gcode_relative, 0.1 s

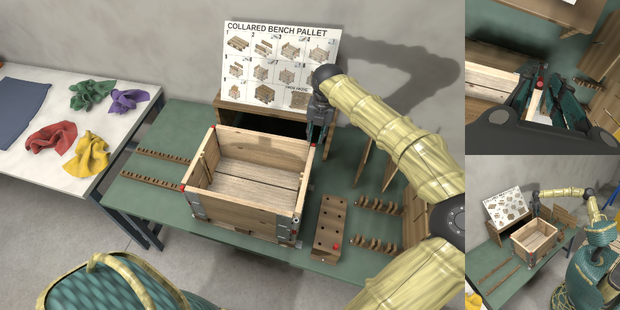R 802 -126 302, -1 1 -100, 9 -100 -1, 25. Base. Camera 136 -205 1062, 51 33 -79, 41 -90 -11

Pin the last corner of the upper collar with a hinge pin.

G91 G1 X-6.4 Y-4.3 Z8.7 A-0.2 B-0.2 C0.0 S32.0
